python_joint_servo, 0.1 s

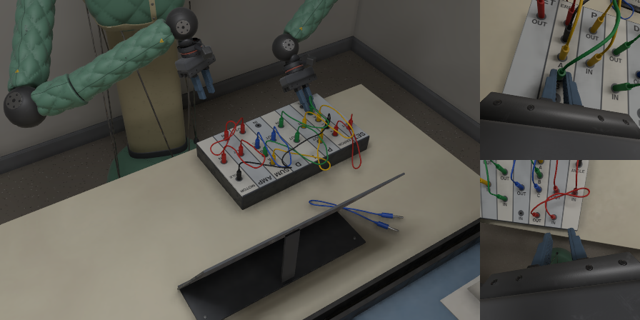R joints 56 15 -70 123 47 -102 51, 564 165 1034, 28 23 -93, 64 -77 0, 29. L joints 81 90 -125 136 3 -60 103, 512 510 882, 66 25 -70, 35 -94 0, 13. Torso joints 770. Camera 1775 8 1938, -70 15 -70, 21 98 0
right.servo_j([0.980, 0.261, -1.218, 2.150, 0.826, -1.782, 0.890])
right.gripper.move(0.029)
left.servo_j([1.411, 1.573, -2.178, 2.366, 0.045, -1.049, 1.793])
left.gripper.move(0.013)
torso.move(0.770)

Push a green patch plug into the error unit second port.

left.servo_j([1.411, 1.573, -2.177, 2.368, 0.046, -1.050, 1.793])
left.gripper.move(0.029)
